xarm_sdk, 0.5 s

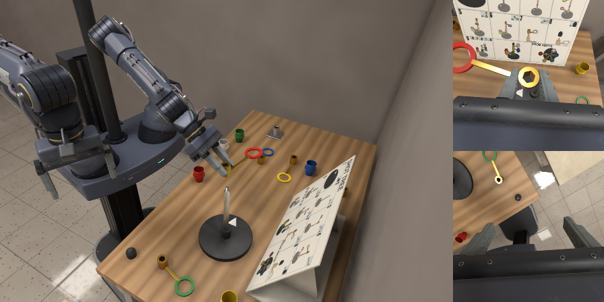R 420 -303 360, 0 0 -100, -26 -97 0, 110. L 543 29 264, 74 17 -65, 23 -97 0, 30. Base. Camera 956 -454 816, -51 60 -61, 75 66 2
right.set_servo_cartesian([420.2, -303.2, 360.3, -179.8, 0.1, -15.1])
right.set_gripper_position(850)
left.set_servo_cartesian([543.3, 28.6, 263.7, 179.9, -49.6, 13.3])
left.set_gripper_position(230)
base.move(0.0, 0.0, 0.0)

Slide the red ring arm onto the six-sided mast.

right.set_servo_cartesian([420.2, -303.2, 360.2, -179.8, 0.1, -15.1])
left.set_servo_cartesian([577.1, -2.4, 270.9, 180.5, -42.9, 28.1])
left.set_gripper_position(170)
base.move(0.1, 0.2, 0.0)
